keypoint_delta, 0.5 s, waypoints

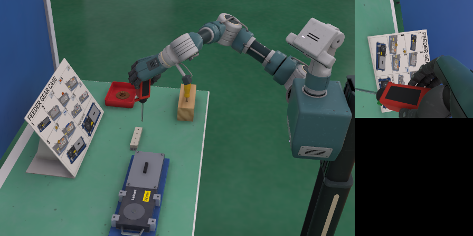R -93 884 1357, -24 83 50, -91 0 -42, 36, tips 16 17 125, 21 68 126, 4 69 125, -12 69 121, -27 68 109. Base. Camera 1236, 2 60 80, 100 -3 0

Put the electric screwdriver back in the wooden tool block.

R526409570504501493528501516t496534490i499481494m501491497r500497499l501497500
